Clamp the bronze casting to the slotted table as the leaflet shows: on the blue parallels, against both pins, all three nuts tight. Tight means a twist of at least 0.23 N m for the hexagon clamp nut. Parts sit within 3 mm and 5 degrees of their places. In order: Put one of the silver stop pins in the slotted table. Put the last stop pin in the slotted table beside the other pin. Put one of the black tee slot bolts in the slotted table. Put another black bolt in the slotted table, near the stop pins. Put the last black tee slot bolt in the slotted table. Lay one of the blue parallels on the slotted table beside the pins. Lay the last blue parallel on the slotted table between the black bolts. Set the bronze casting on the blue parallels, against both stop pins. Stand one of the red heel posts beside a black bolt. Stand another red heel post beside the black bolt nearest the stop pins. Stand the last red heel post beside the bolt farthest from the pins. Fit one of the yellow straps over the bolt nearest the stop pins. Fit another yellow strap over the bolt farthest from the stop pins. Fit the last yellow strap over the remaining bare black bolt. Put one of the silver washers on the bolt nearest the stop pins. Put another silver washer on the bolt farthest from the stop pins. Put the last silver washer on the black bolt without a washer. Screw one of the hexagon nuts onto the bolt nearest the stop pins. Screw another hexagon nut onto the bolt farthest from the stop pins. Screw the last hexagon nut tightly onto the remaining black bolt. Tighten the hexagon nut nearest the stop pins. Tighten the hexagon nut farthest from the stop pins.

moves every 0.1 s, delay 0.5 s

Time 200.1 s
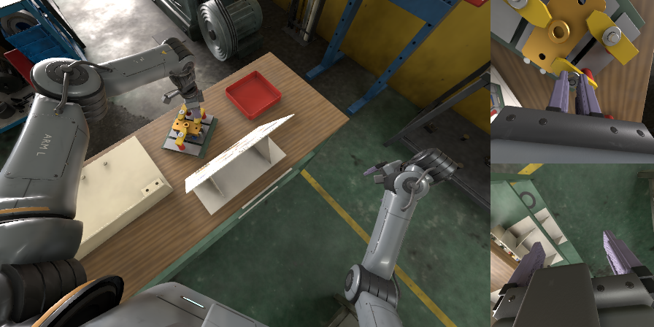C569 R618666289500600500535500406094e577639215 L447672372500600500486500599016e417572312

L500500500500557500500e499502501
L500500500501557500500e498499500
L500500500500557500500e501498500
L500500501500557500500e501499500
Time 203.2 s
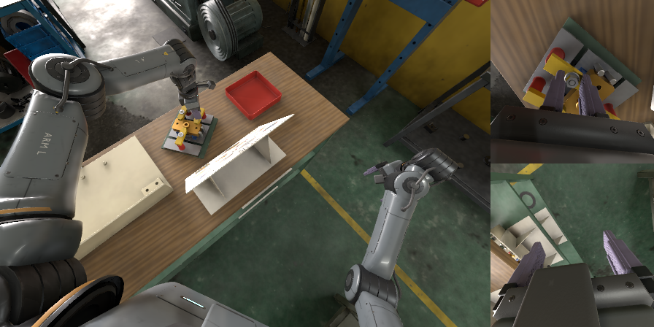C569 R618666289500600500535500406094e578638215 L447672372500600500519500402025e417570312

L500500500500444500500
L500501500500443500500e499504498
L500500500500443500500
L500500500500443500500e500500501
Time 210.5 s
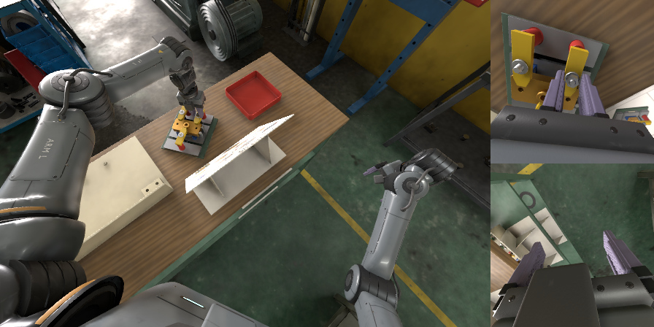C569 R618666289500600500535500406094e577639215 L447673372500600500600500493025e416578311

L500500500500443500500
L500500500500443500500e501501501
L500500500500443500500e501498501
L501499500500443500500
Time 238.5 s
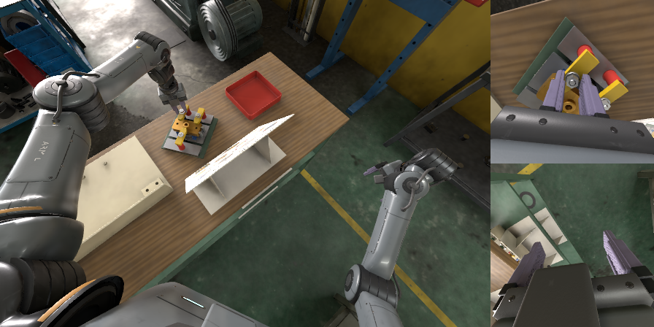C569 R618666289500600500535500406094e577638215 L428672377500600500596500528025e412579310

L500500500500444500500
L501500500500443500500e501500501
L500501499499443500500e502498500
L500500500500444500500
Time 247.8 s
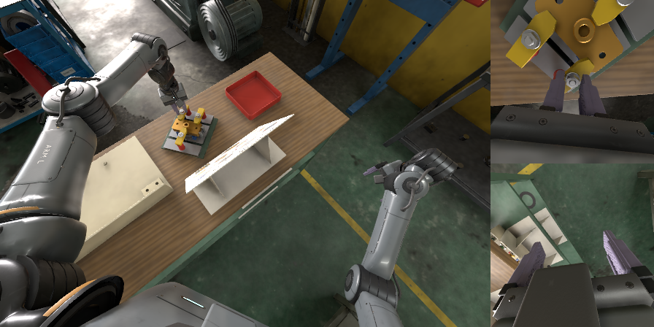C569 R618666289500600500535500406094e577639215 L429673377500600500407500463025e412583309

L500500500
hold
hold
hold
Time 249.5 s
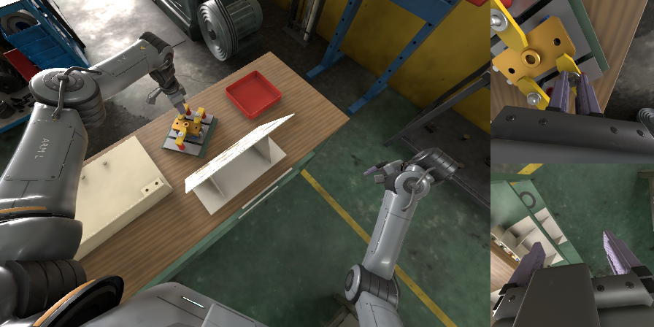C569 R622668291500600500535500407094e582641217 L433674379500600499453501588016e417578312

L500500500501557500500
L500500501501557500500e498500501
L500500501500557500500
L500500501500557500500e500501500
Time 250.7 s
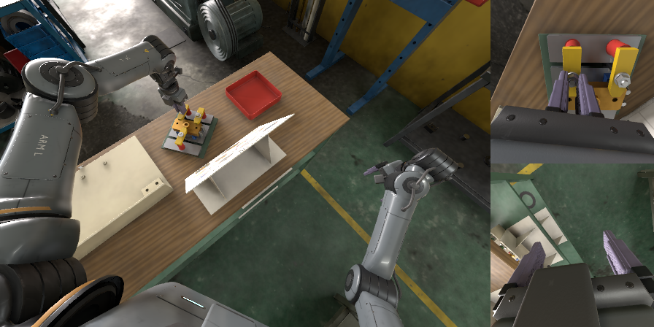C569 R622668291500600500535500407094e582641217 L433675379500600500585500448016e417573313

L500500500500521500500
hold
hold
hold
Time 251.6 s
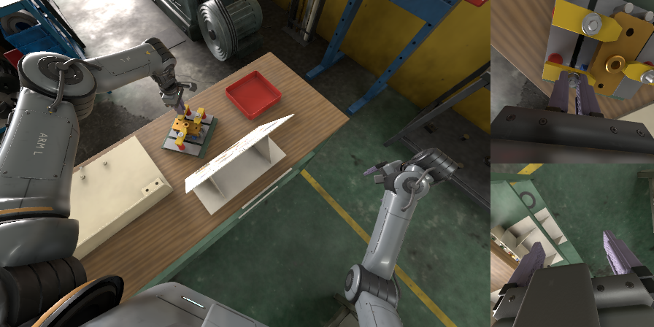C569 R618666289500600500535500406094e577638215 L429673377500600500485500401016e413568311

hold
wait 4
L499496499
L499489499e494496498
L493486497500497500500
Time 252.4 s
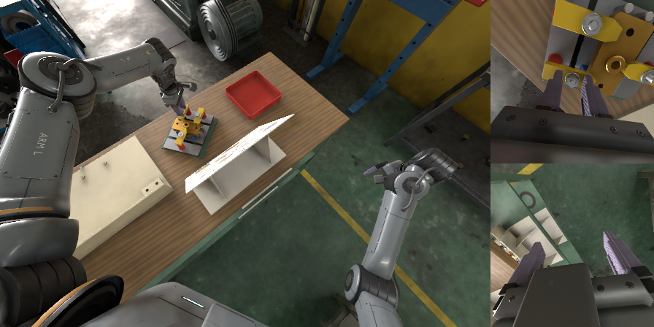C569 R618666289500600500535500406094e577638215 L429673377500600500485500401031e413568311

L483489492500493500500
L471496485500487500500e465497490
L461502480500481500500e457503485
L456506477500477500500
L454507476500475500500
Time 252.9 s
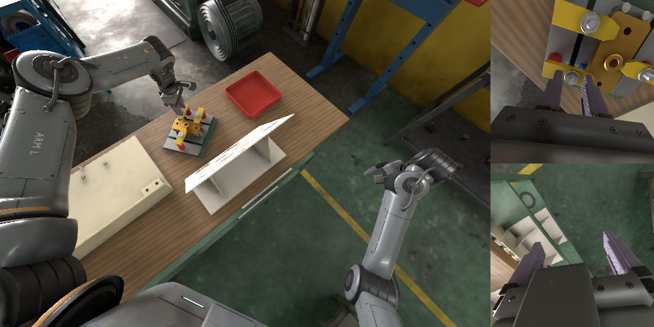C569 R618666289500600500535500406094e577638215 L428671377500600500485500401031e412567311

L454507476500473500500
L454507476500470500500
L454507476500469500500
L454507476500468500500
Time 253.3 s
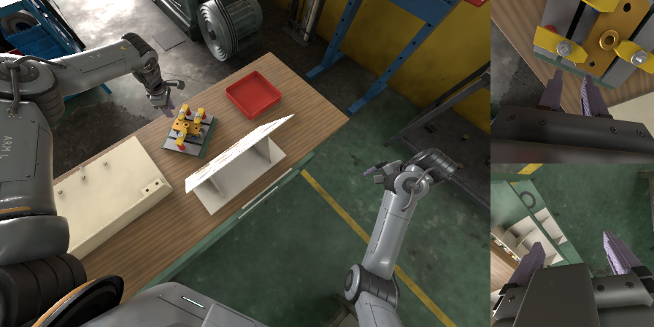C569 R618666289500600500535500406094e577639215 L417668371500600500504500400031e398566306

L454507476500467499500
L455508476500467499500
L455507477500467500500
L454507477500467500500
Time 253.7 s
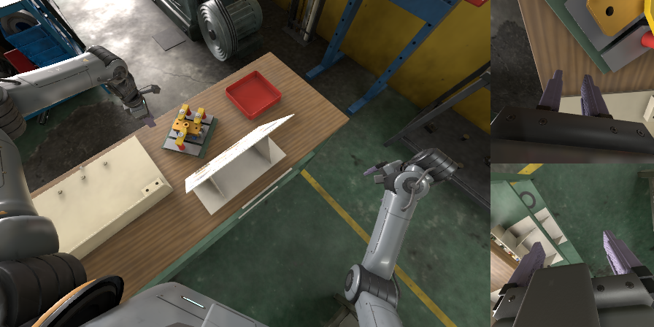C569 R618666289500600500535500406094e577638215 L399671361500600500540500408031e380568296

L454507477500467500500
L454507476499467500500
L454507476500468500500
L454507477500470500500
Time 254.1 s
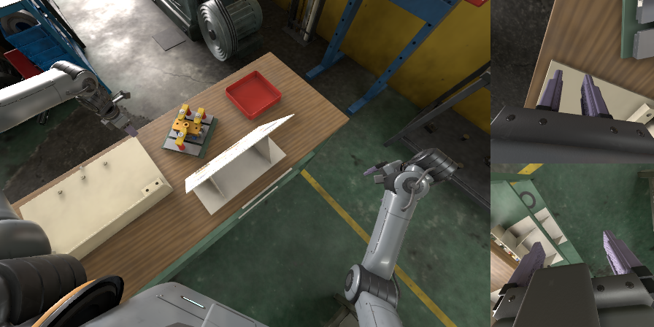C569 R618666289500600500535500406094e577639215 L376675349500600500583500444031e368570285

L454507476500471500500
L455507477500473501500
L455507476500475501500
L456507478500478500500
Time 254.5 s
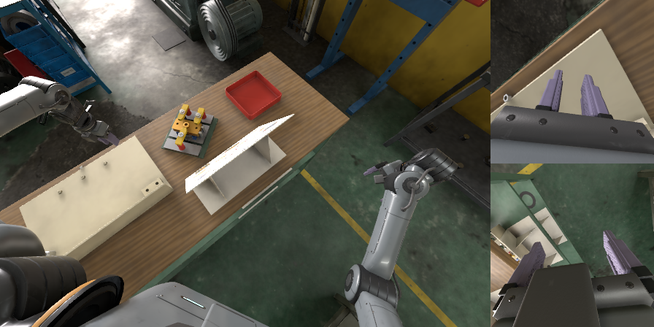C569 R618666289500600500535500406094e577638215 L358677340500600500599500486031e360571275

L462505481500483500500
L475504487500489500500
L487502493500494500500
L495501498
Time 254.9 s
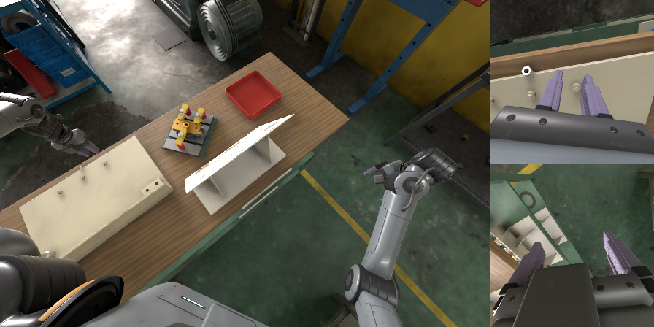C569 R618666289500600500535500406094e577638215 L335681328500600500593500536031e357572269

hold
hold
hold
L500506500
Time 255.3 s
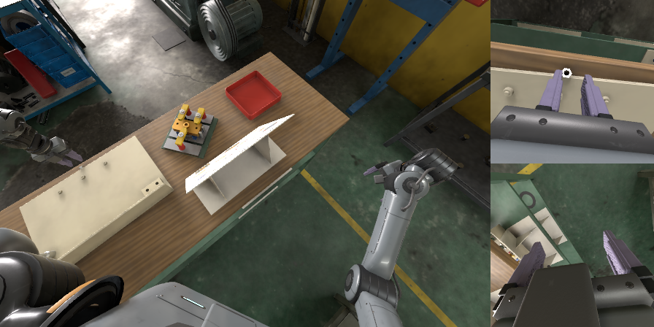C569 R618666289500600500535500406094e578638215 L319683320500600500580500560031e356573268

L500513499
L501515499
L500513500
L500511500
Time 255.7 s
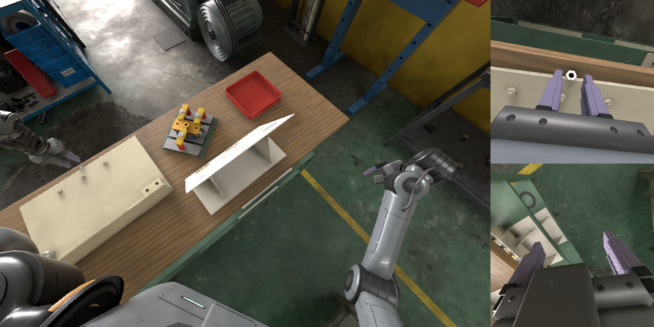C569 R618666289500600500535500406094e577638215 L318684320500600500579500561031e356574268

L500510500
L500509500
L501507500
L500503500
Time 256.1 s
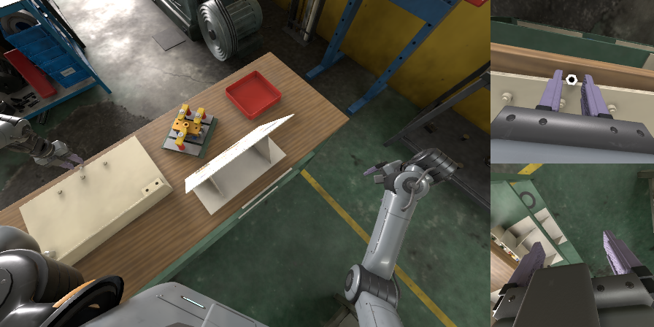C569 R618666289500600500535500406094e577638215 L318689320500600499579500561031e358575270

hold
hold
hold
L500500500500500500469
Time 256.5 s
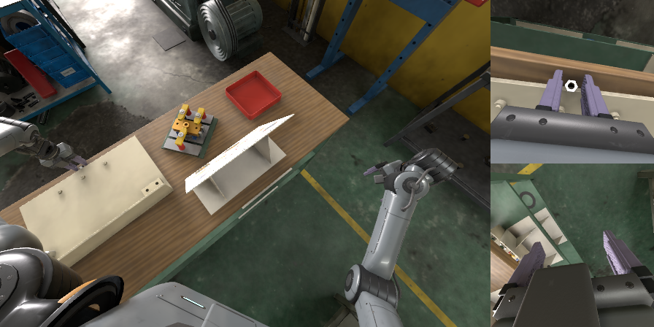C569 R618666289500600500535500406094e577638215 L318693320500600500579500561031e359578272

hold
hold
hold
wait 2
L500496500
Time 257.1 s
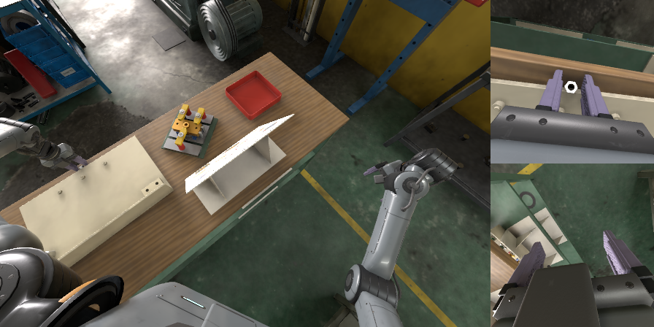C569 R618666289500600500535500406094e577638215 L318693320500600500579500561031e359579272

L500490500
L504487498503500502500
L511487496507500506500
L516490495511500509500
L519494496513500510500
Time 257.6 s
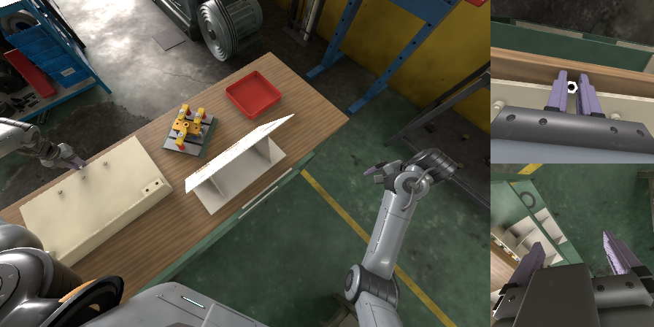C569 R618666289500600500535500406094e577638215 L318693320500600500579500561018e359579272

L520497496515500511500e488489461
L520497496515500511500e489492465
L518497495513500510500e494495473
L515498495510500507500
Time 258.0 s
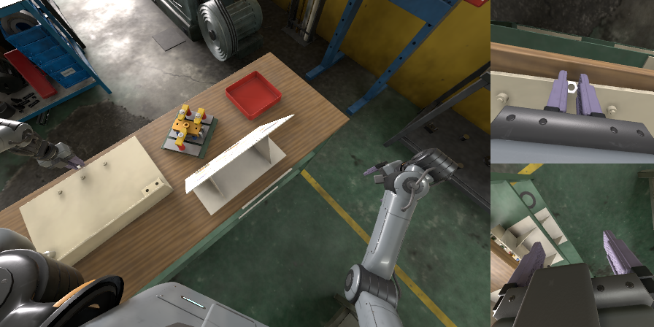C569 R618666289500600500535500406094e577639215 L320689319495600505579501561018e354572264

L511499497507500504500
L505499498503500502500
hold
hold
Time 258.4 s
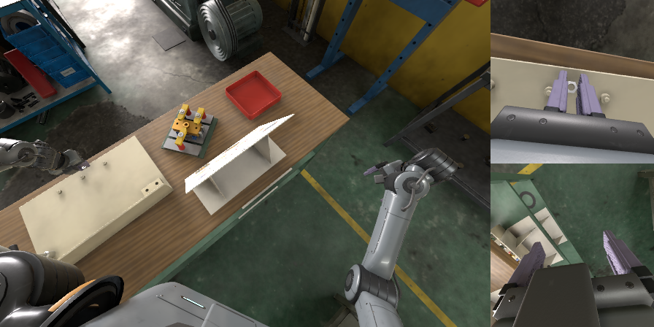C569 R618666289500600500535500406094e577638215 L327686317481595523579501561018e348566247

hold
L500506500
L500511500
L500511500
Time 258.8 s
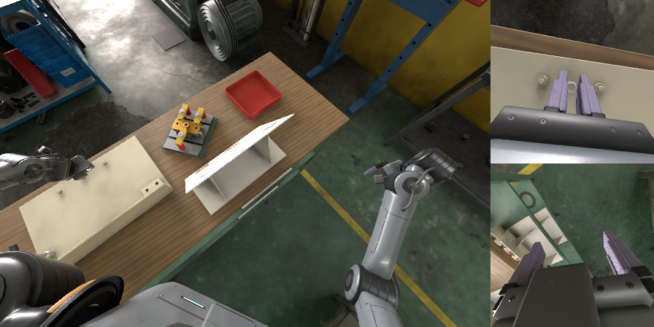C569 R618666289500600500535500406094e577638215 L333686315472589535579500562018e347565242

L499508500
hold
L500501500
hold
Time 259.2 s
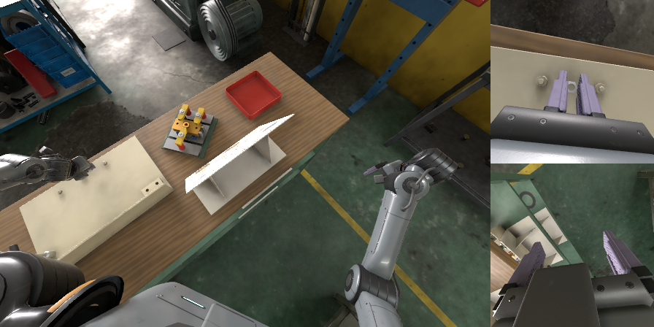C569 R618666289500600500535500406094e578638215 L333687315472589535579500561018e347566242

hold
L500500500500500500512
hold
hold
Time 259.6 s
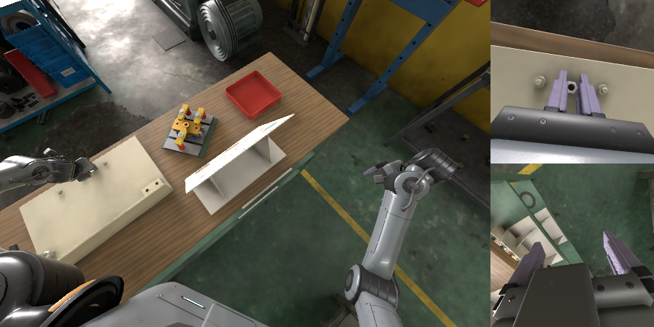C569 R618666289500600500535500406094e577638215 L333690315472589535579500561018e348567245

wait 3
L500497500
L500491500
L500488499499499499500
L500489499498496497500
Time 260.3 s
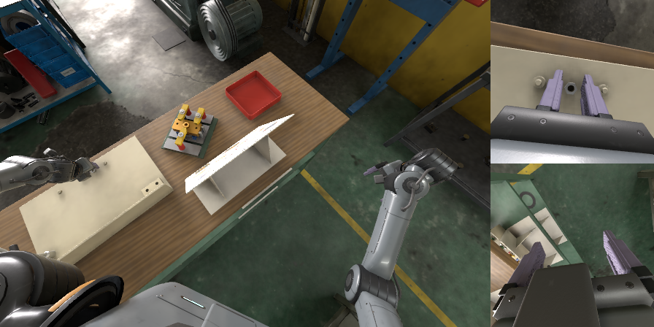C569 R618666289500600500535500406094e577638215 L333690315472589535579500561030e348567246

L500492499496492493500
L501496499494488488500
L502498499492484486500
L503499498491482487500
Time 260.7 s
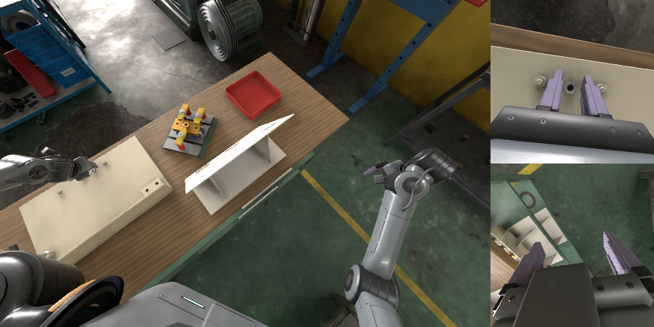C569 R618666289500600500535500406094e577638215 L333688315472589535579500562030e347566244

L503498497490482487500
L502498497490483488500
L501498498490485490500
L502498498491487492500
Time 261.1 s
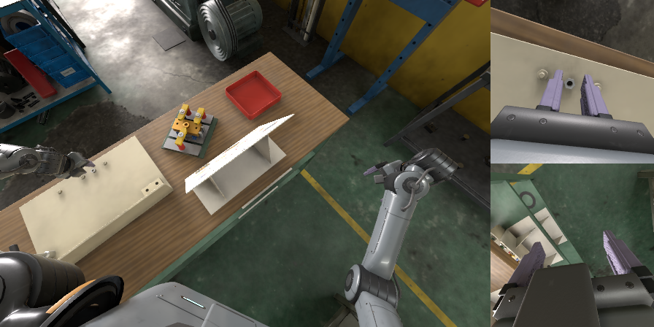C569 R618666289500600500535500406094e577638215 L333685315480595525569495573030e347566243

L502498499494491495500
hold
hold
L500506500
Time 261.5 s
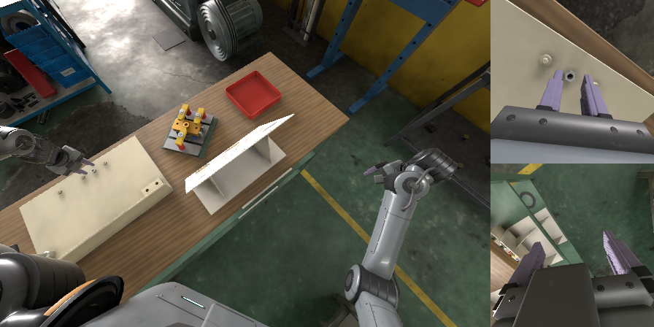C569 R618666289500600500535500406094e577638215 L334684313494600507546496589030e349568250

L500511499500499500500
L500515499
L500517499
L500514500
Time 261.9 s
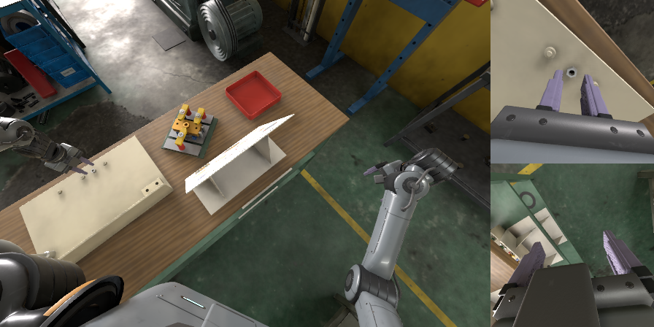C569 R618666289500600500535500406094e577638215 L335683313500600500536500593030e351569256

L500508500
L500503500
hold
hold
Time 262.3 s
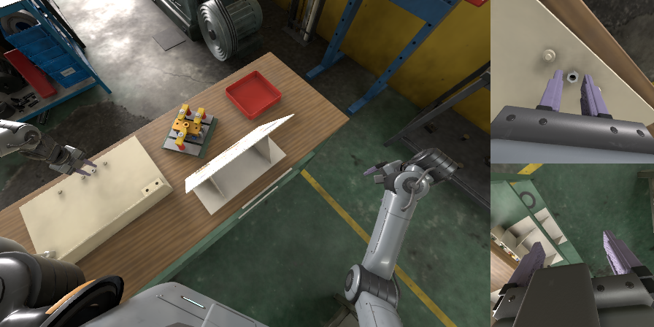C569 R618666289500600500535500406094e577638215 L335688313500600499535500594030e351570258

hold
L500500500500500500470
hold
hold
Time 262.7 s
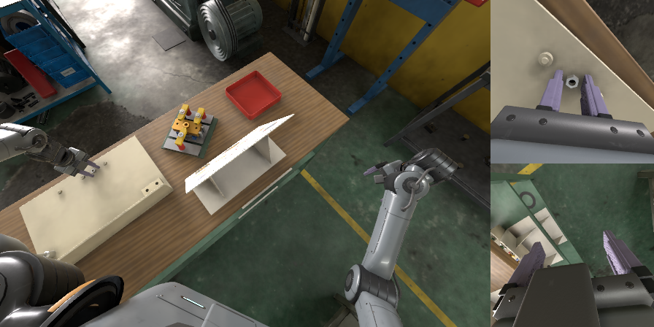C569 R618666289500600500535500406094e577638215 L335692313500600500535500594030e352571260

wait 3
L500499501
L502493501500499500500
L507487503500497500500
L520484508500489500500
